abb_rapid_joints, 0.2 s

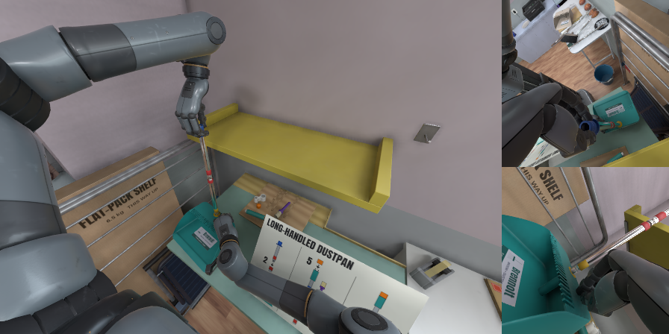R joints 48 -11 -97 51 -44 -42 95, 450 339 918, 60 26 -76, 40 73 56, 0, tips 13 46 120, 24 52 125, 6 54 126, -13 47 121. L joints -45 130 60 89 129 -111 -155, 478 409 1326, 37 1 -93, 93 3 37, 14, tips 17 -32 123, 25 -63 124, 6 -62 125, -14 -58 121. Torso joints 788. Head 29 38. Camera 123 38 1556, 69 38 -61, 48 -88 0
T_ROB_R: MoveAbsJ [48.1,-11.3,-96.7,50.9,-44.4,-41.9,94.7], vmax, fine, tool0;
T_ROB_R: g_MoveTo 0.0;
T_ROB_R: Set_thumb [13.3,46.4,120.3];
T_ROB_R: Set_index [23.9,52.3,125.4];
T_ROB_R: Set_middle [5.6,53.9,126.4];
T_ROB_R: Set_ring [-12.6,47.4,121.2];
T_ROB_L: MoveAbsJ [-45.1,130.0,60.3,88.6,129.3,-110.9,-155.0], vmax, fine, tool0;
T_ROB_L: g_MoveTo 14.0;
T_ROB_L: Set_thumb [17.1,-32.2,122.6];
T_ROB_L: Set_index [25.0,-63.4,123.9];
T_ROB_L: Set_middle [5.6,-62.0,124.5];
T_ROB_L: Set_ring [-13.6,-58.1,120.5];
Set_torso [788.3];
Set_head [28.9,38.0];

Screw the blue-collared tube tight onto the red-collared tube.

T_ROB_R: MoveAbsJ [47.9,-12.4,-97.3,48.1,-44.2,-40.5,95.6], vmax, fine, tool0;
T_ROB_R: Set_thumb [16.6,45.4,121.0];
T_ROB_R: Set_index [23.7,45.8,123.6];
T_ROB_R: Set_middle [5.6,48.1,123.9];
T_ROB_R: Set_ring [-13.0,47.3,121.2];
T_ROB_L: MoveAbsJ [-45.5,130.1,60.1,87.9,128.7,-110.3,-156.4], vmax, fine, tool0;
T_ROB_L: g_MoveTo 1.0;
T_ROB_L: Set_thumb [17.1,-31.2,122.6];
T_ROB_L: Set_index [25.0,-64.4,123.9];
T_ROB_L: Set_middle [5.6,-63.0,124.5];
T_ROB_L: Set_ring [-13.5,-58.1,120.5];
Set_torso [787.5];
